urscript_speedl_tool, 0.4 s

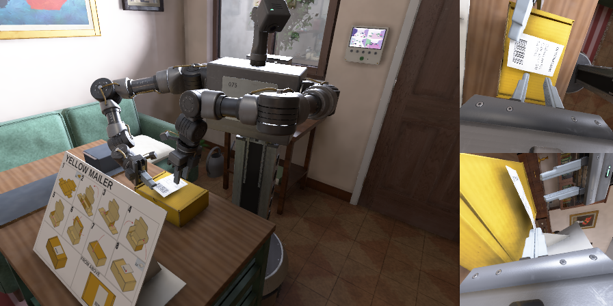R -247 538 785, 69 14 -71, 10 -99 -10, 0. L -147 505 788, -21 97 15, 57 0 82, 30. Base. Camera 629, 2 46 89, 100 -4 0

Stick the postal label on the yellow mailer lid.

speedl(in_tool([0.001, 0.000, -0.003, 0.00, 0.00, -0.01]), a=5) # right
rq_move(225) # right
speedl(in_tool([0.099, 0.005, 0.074, 0.00, 0.01, 0.00]), a=5) # left
rq_move(184) # left
set_base([0.000, 0.000, 0.000])
